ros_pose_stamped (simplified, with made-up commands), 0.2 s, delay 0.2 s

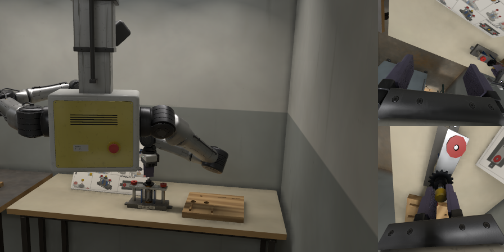R 357 -193 167, 0 0 -100, 96 27 0, 21. L 489 150 384, 0 0 -100, 0 -100 0, 94. Base. Camera -1367 -161 760, 97 -12 -20, -12 -99 3
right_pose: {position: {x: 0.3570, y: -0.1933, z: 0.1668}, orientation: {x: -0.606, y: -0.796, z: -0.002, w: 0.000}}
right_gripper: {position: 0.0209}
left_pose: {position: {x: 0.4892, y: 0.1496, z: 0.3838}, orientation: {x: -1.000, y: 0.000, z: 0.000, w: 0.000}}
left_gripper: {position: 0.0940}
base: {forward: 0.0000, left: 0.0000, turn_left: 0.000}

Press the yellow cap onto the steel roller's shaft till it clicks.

right_pose: {position: {x: 0.3567, y: -0.1935, z: 0.1535}, orientation: {x: -0.606, y: -0.795, z: -0.002, w: 0.000}}
right_gripper: {position: 0.0000}
left_pose: {position: {x: 0.4892, y: 0.1496, z: 0.3839}, orientation: {x: -1.000, y: 0.000, z: 0.000, w: 0.000}}
base: {forward: 0.0001, left: 0.0002, turn_left: 0.000}
